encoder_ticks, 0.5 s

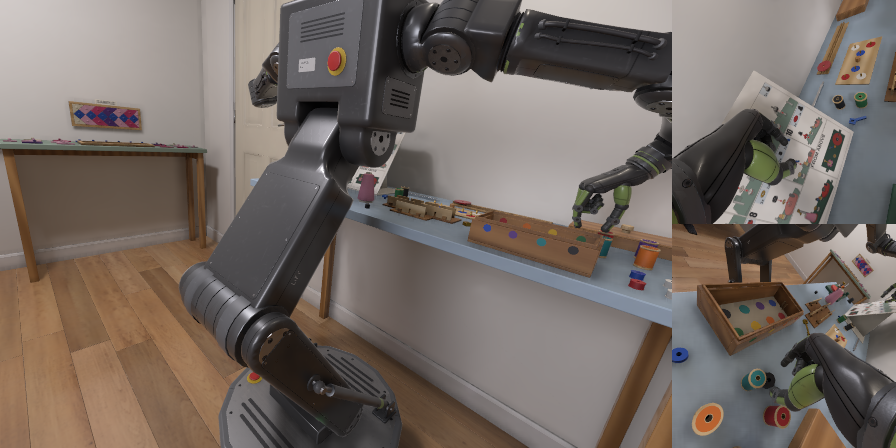R joints 56 72 -67 70 116 -96 -120, 367 -463 862, 0 0 -100, -42 91 0, 22, tips 15 21 124, 16 73 126, 6 43 74, -10 40 66, -22 39 60. L joints 51 70 -43 117 82 -68 1, 444 262 995, 1 0 -100, -77 64 0, 13, tips 15 -27 124, 15 -67 125, 6 -44 74, -10 -41 66, -21 -40 60. Torso joints 424. Base. Camera -515 -490 1005, 71 64 -28, 69 -72 9
2685,2868,1283,2847,3370,956,683,22,15,21,124,16,73,126,6,43,74,-10,40,66,-22,39,60,2632,2843,1564,3382,2984,1279,2064,13,15,-27,124,15,-67,125,6,-44,74,-10,-41,66,-21,-40,60,424,0,0,2048

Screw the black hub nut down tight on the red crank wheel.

2656,2850,1279,2823,3364,984,657,22,15,21,125,15,73,126,6,43,74,-10,40,65,-21,39,60,2632,2843,1564,3383,2984,1279,2064,12,15,-27,124,15,-67,125,6,-44,74,-10,-41,66,-21,-39,59,424,0,0,2048
